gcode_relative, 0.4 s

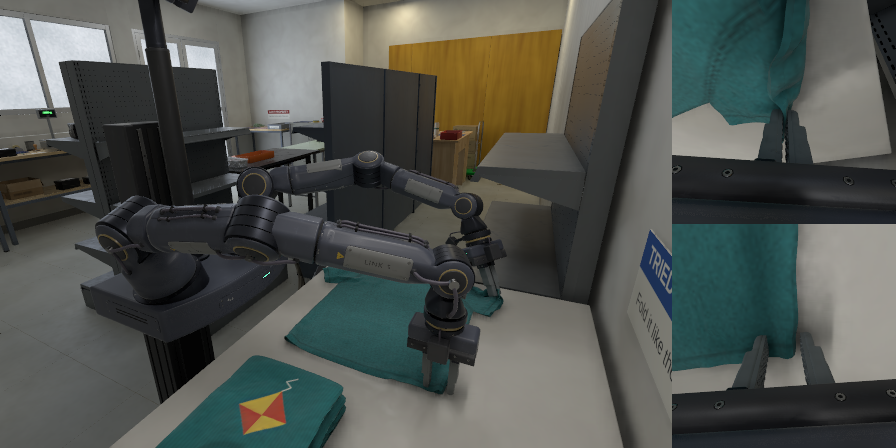R 684 -95 814, -1 0 -100, 100 0 -1, 31. L 742 250 833, 41 -29 -87, 58 82 0, 3. Base. Camera 770 -631 1302, -44 83 -33, 89 46 -3

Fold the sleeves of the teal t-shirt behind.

T1 G91 G1 X0.0 Y-0.1 Z0.0 A0.3 B-0.2 C0.0 S21.7
T2 G91 G1 X0.0 Y0.0 Z0.0 A0.0 B0.0 C0.0 S0.0
